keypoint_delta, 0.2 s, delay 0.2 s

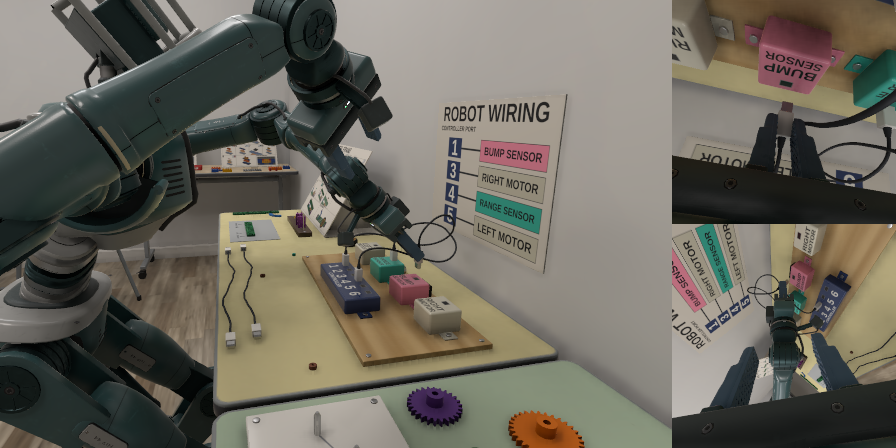R 31 40 578, 33 61 72, -55 74 -38, 56. L 157 254 810, 65 74 18, -26 0 96, 15. Base. Camera 359, 0 24 97, 100 -1 0

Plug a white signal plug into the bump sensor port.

R500500500 L497508495503503483494503511 B500500500
